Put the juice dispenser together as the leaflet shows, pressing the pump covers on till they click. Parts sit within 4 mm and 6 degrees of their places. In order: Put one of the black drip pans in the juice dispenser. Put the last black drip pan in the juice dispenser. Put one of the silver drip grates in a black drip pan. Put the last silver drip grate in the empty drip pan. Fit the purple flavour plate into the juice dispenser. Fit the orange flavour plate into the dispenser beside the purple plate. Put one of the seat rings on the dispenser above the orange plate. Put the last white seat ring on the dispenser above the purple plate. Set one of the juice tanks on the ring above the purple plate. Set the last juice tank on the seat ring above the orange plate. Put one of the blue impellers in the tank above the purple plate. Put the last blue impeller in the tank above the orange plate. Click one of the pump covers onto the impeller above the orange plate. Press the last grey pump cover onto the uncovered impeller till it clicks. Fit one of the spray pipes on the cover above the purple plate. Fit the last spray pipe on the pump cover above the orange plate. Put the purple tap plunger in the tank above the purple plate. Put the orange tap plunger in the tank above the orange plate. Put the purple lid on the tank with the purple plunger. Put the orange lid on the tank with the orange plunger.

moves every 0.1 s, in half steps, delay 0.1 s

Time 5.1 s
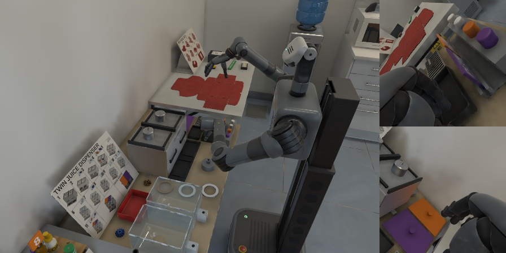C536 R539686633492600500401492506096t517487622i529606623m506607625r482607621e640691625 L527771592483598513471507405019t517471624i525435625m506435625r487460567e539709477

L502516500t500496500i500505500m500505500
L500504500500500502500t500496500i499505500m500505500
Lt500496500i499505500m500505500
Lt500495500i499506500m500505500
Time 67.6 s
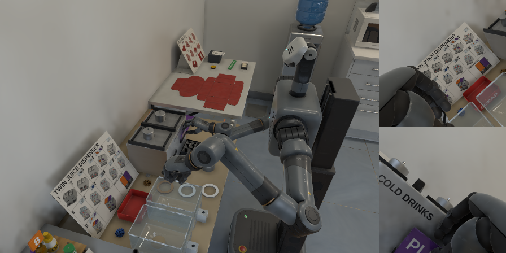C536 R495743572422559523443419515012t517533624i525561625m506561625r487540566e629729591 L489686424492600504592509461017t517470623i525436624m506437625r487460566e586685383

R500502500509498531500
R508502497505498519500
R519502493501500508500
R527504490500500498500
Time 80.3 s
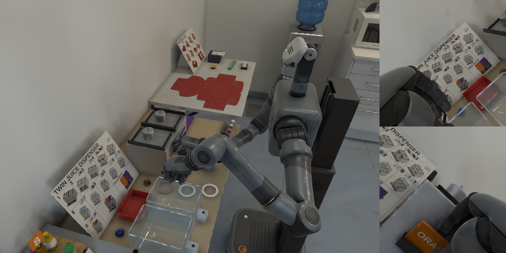C536 R485746531442578523423438518010t516534623i525561625m506560624r487542558e599733574 L489686424492600504592509461017t517470623i525436624m506437625r487460566e586685383

hold
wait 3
R500494500501500506500
R500490500504500514500
R500490500507500521500
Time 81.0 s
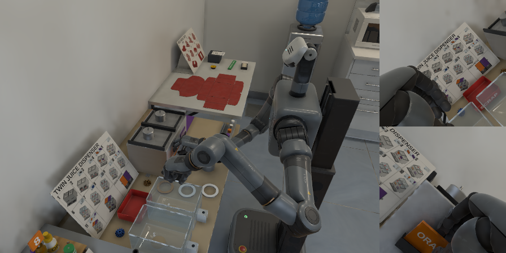C536 R484745531440576523425436517010t516534623i525561625m506560624r487542558e599733575 L489686424492600504592509461017t517470623i525436624m506437625r487460566e586685383

R498490502508500527500
R498494502509500531500
R498498500509500533500
R500500500508500529500r500499502
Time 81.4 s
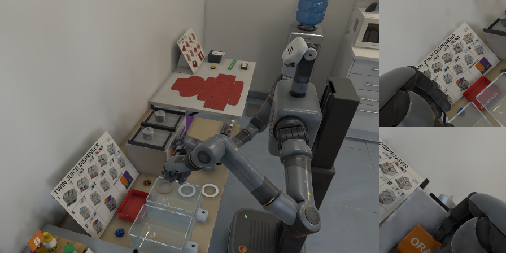C536 R484743531427563527438422513010t516534623i525561625m506560624r487542558e598732578 L489686424492600504592509461017t517470623i525436624m506437625r487460566e586685383

R504500497505500519500t501499500m500501500r500499505
R519502495r500499506
R533504491499500496500r500499505
R527508492496500486500r500499504
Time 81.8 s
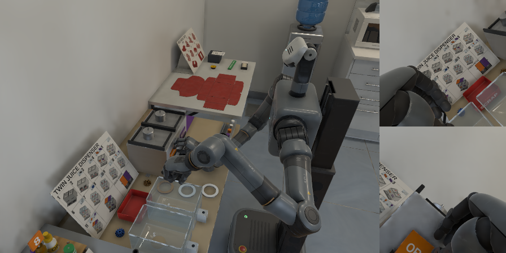C536 R485743531419550530451414510011t517533623i525561625m506561624r487541563e597731579 L489686424492600504592509461017t517470623i525436624m506437625r487460566e586685383

R514514496495500482500r500500502
R504520497495500479500i500501500
R498524500493500477500
R490518503495500482500t500499500
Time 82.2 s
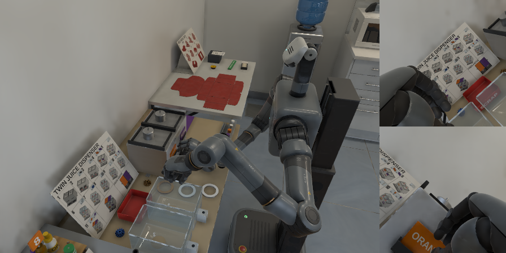C536 R489747529427563527438422513011t517533623i525561625m506561624r487540566e602733577 L489686424492600504592509461017t517470623i525436624m506437625r487460566e586685383

R484510504497500490500
R484504504
R484502504
R486500504
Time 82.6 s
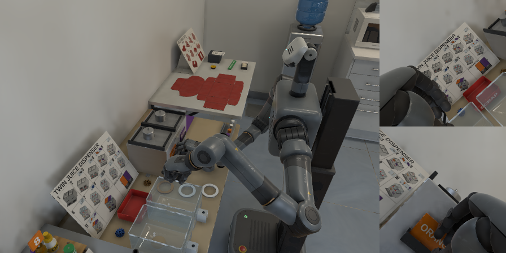C536 R487749530431568526433427515012t517532623i525561625m506561624r487540566e601733576 L489686424492600504592509461017t517470623i525436624m506437625r487460566e586685383

R492498503
R506496499e499498506
R518494495
R516496498
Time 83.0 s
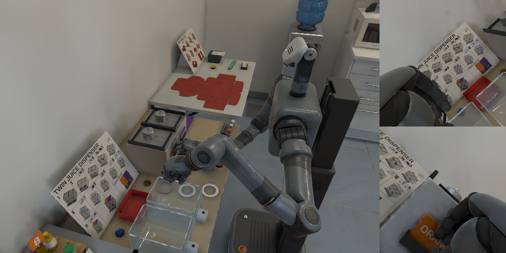C536 R486749530431568526434427515013t517532623i525561625m506561624r487540566e601733577 L489686424492600504592509461017t517470623i525436624m506437625r487460566e586685383

R506498499
hold
hold
R512490496
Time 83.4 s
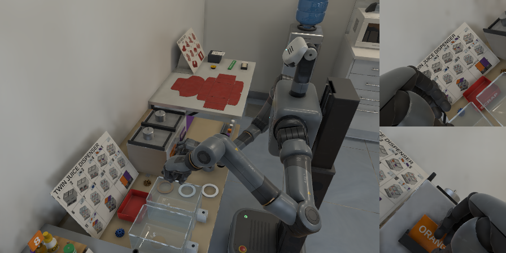C536 R487749530431568526434427515013t517532623i525561625m506561624r487540566e601733577 L489686424492600504592509461017t517470623i525436624m506437625r487460566e586685383

R523476494
R525466494
R521460493t500497500i500503500m500503500
R517456493499498496500t500491500i501509500m500509500
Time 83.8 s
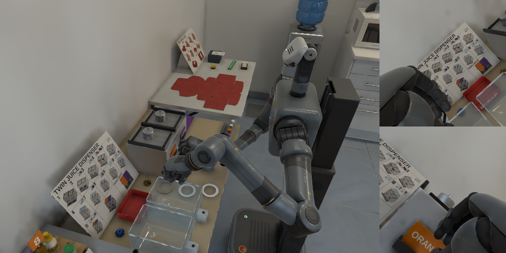C536 R492742529431568526434427515014t517532623i525562625m506562624r487540566e604733577 L489686424492600504592509461017t517470623i525436624m506437625r487460566e586685383

R513456494499496494500t500486500i501514500m500514500
R515464490497494490500t500483500i502516500m500517500
R516474484496490486500t500482500i502517500m500517500
R517484479495488482500t500482500i502517500m500517500
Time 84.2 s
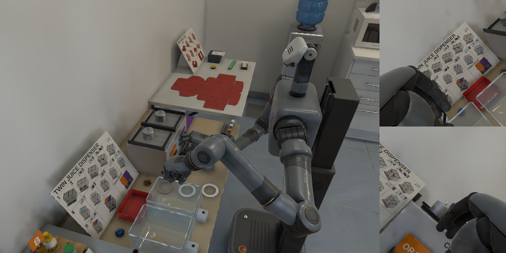C536 R495734526435572522429431514045t517516623i526578625m506578625r487540566e606734576 L489686424492600504592509461017t517470623i525436624m506437625r487460566e586685383

R519494477495488482500t500482500i502517500m500517500
R518504473495490482500t500482499i501514500m500518500e501500494
R518512473495490482500t500487499i501509500m500514500
R516518471495488482500i501507499
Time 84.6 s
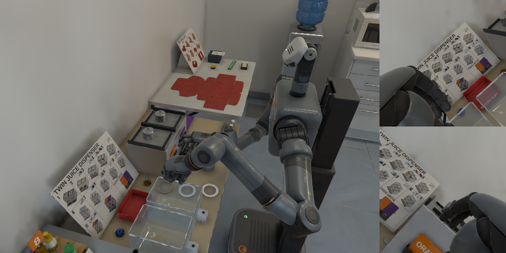C536 R499734521443581514419442509090t517493623i528599625m506600625r487540566e607734574 L489686424492600504592509461017t517470623i525436624m506437625r487460566e586685383

R512522472495488482500
R508526471495488482500e484498502
R506530471497488482500e472494514
R504532473497490482500e475494506
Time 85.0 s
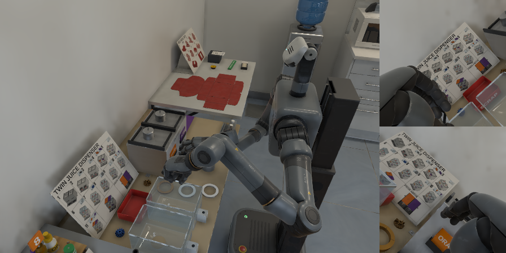C536 R503741513455589506411455502096t517489622i529604624m506605625r487540566e604734574 L489686424492600504592509461017t517470623i525436624m506437625r487460566e586685383

R500534472497490482500e481496495
R498536470497488480500e472494500
R496536470499488480500e461490508
R492538471499488482500e464490501
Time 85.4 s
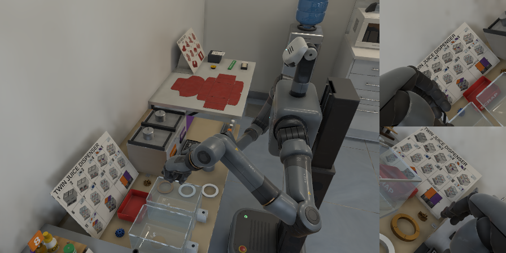C536 R503748507467594502406467496096t517489622i529604624m506605625r487540566e600733574 L489686424492600504592509461017t517470623i525436624m506437625r487460566e586685383

R488538472499488482500e462488500
R487538470499488482500e456484503
R487538470499490482500e461484494
R487536470499490482500e467488483
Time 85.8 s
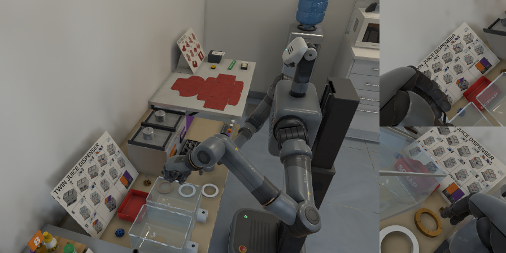C536 R501757501480598499403480487096t517489622i529604624m506605625r487540566e591730574 L489686424492600504592509461017t517470623i525436624m506437625r487460566e586685383

R487534468499488482500
R489530469502488484500
R490524471502490486500
R493516479501494490500
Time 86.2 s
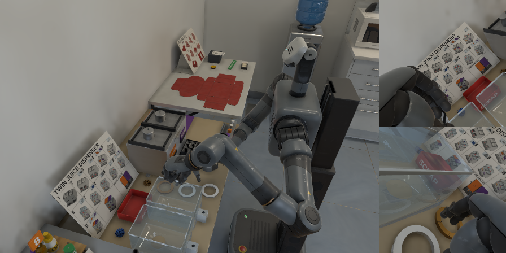C536 R498765493495600500403495478096t517489622i529604624m506605625r487540566e582727568 L489686424492600504592509461017t517470623i525436624m506437625r487460566e586685383

R496510484499496494500
R499504492499496496500
hold
hold
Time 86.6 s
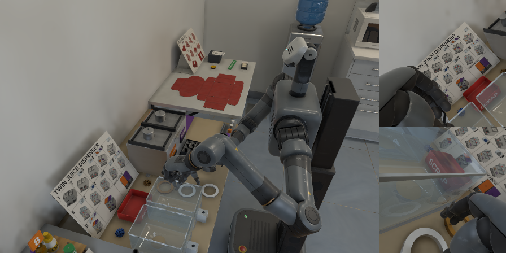C536 R498766491499600499403499476096t517489622i529604624m506605625r487540566e581726566 L489686424492600504592509461017t517470623i525436624m506437625r487460566e586685383

hold
R500512502
R500526502500502500500
R500534502
R500534502t500501501i500498501m500498500
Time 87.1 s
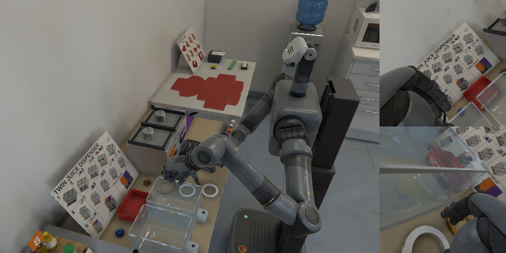C536 R498770491499600499403499476096t517489622i529604624m506605625r487540566e582727565 L489686424492600504592509461017t517470623i525436624m506437625r487460566e586685383

R500530502t500507501i499492501m500492500
R500524500t500512501i499488500m500488500
R502514500t500512501i499489500m500488500
Rt500506501i500501500m500495500
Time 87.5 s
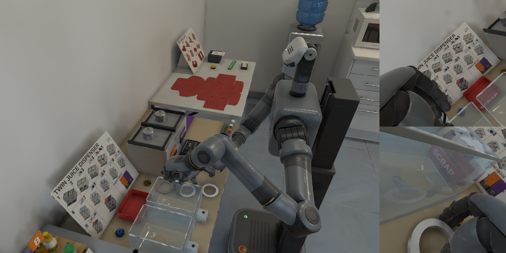C536 R498776491499600499403499476086t517494623i528595625m506598625r487540566e582727565 L489686424492600504592509461017t517470623i525436624m506437625r487460566e586685383

Rt501495499i500501500m500499500
Rt501501500i500495500m500497500
R500500500500500500500t501508502i499492500m500494500r500500497
R500486500t500515503i499491501m500492500
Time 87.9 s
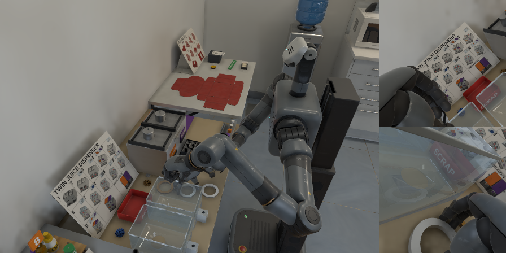C536 R498776491498600499403498476084t517494623i528594625m506595624r487540566e582727565 L489686424492600504592509461017t517470623i525436624m506437625r487460566e586685383

R500470502r500500497
R500464500t500517502i499490500m500492499r500500497
R500470500t501516502m500492500r500500497
R500482500r500500497
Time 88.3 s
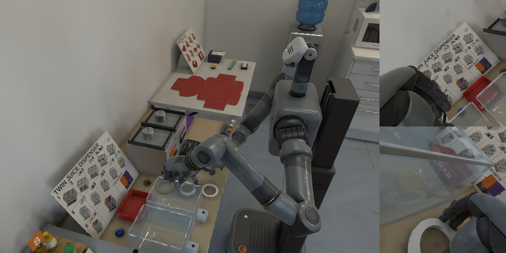C536 R498770491498600499403498476080t516495624i528592625m506592624r487541562e582727565 L489686424492600504592509461017t517470623i525436624m506437625r487460566e586685383

Rr500500497
hold
Rr500501498
R500496502
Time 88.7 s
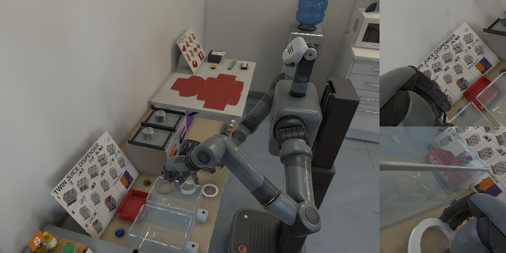C536 R498769491498600499403498476080t516495624i528592624m506592625r487541558e582727566 L489686424492600504592509461017t517470623i525436624m506437625r487460566e586685383

R501480510e494496515
R501460518r500501499e483488533
R500436526e465472552
R498420531e460464555
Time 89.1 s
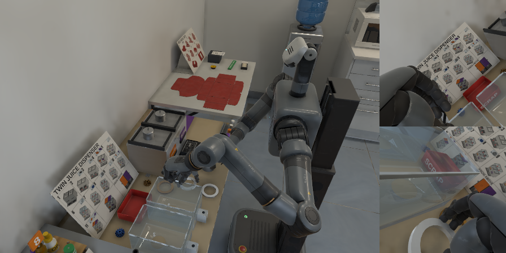C536 R498763494498600499403498476080t516495624i528592624m506592625r487542557e580726569 L489686424492600504592509461017t517470623i525436624m506437625r487460566e586685383

R495410533
R491402532e482484513
R483400533502500500500
R476404532
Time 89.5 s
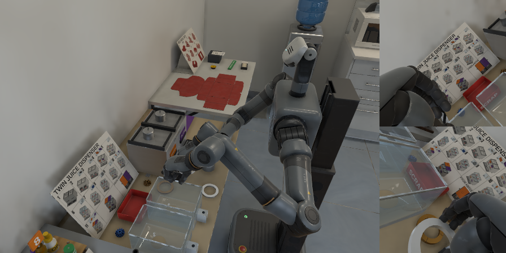C536 R496740502498600500403498476080t516495624i528592624m506592625r487542557e572719578 L489686424492600504592509461017t517470623i525436624m506437625r487460566e586685383

R467408535
R459410538
R450418544502500500500
R440430547
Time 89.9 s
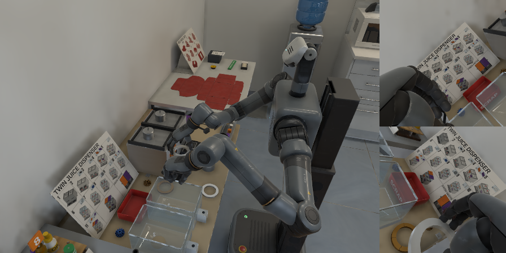C536 R488722509498600500403498476080t516495624i528592624m506592625r487542557e567714578 L489686424492600504592509461017t517470623i525436624m506437625r487460566e586685383

R431442551
R425454556
R422464558502500502500
R418474559
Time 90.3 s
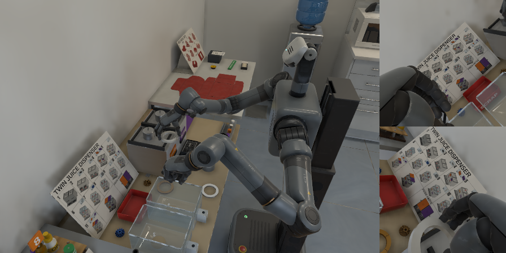C536 R472710521499600501403499476080t516495624i528592624m506592625r487542557e558704579 L489686424492600504592509461017t517470623i525436624m506437625r487460566e586685383

R418482563
R421490564
R430506561503502504500
R441520553505500503500
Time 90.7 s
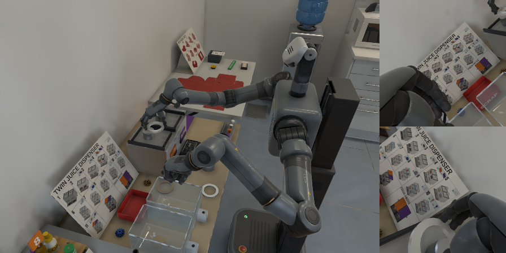C536 R455707535498600502403499476080t516495624i528592624m506592625r487542557e552694580 L489686424492600504592509461017t517470623i525436624m506437625r487460566e586685383

R456524541504500501500
R470520527
R486514512
hold
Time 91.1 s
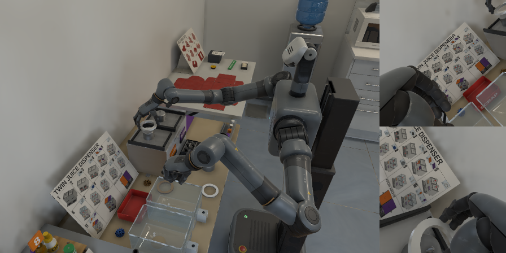C536 R446712543498600504403499477080t516495624i528592624m506592625r487542557e550690579 L489686424492600504592509461017t517470623i525436624m506437625r487460566e586685383

R500500500500500502500
hold
R502502500
R500514500
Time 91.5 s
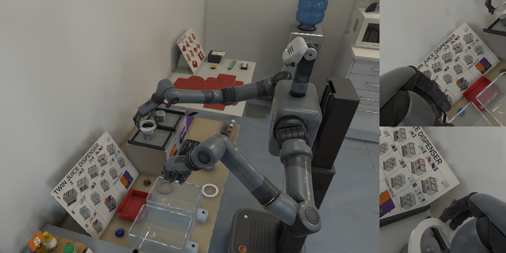C536 R446712543497600504403498476080t516495624i528592624m506592625r487542557e550690579 L489686424492600504592509461017t517470623i525436624m506437625r487460566e586685383

R500524500
R500526500
R500522500t502516502
R500516500
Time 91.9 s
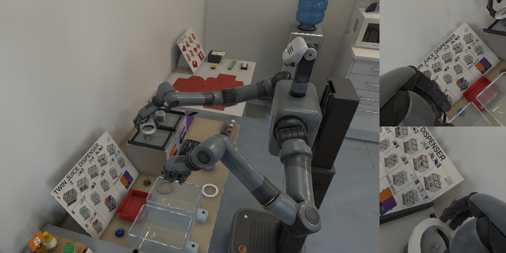C536 R445716543497600504403498477080t516495624i528592624m506592625r487542557e551692579 L489686424492600504592509461017t517470623i525436624m506437625r487460566e586685383

R500514500
R502522500
R502530500
R500534500e507508503
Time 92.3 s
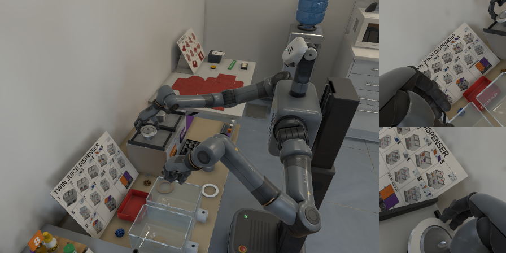C536 R446722543497600504403498477080t517495624i528592624m506592625r487542557e552694578 L489686424492600504592509461017t517470623i525436624m506437625r487460566e586685383

R500534500
R500530500
R500524500
R500514500
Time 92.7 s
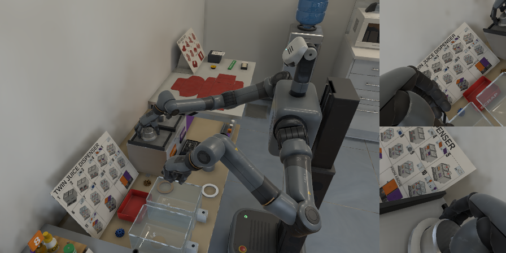C536 R445728543497600504403498477080t517495624i528592624m506592625r487542557e553696579 L489686424492600504592509461017t517470623i525436624m506437625r487460566e586685383

hold
Rt500515502
hold
Rt500511502i500493501m500495500
Rt500504501i500498500m500498500
R500502502t500499500i500501500m500501500
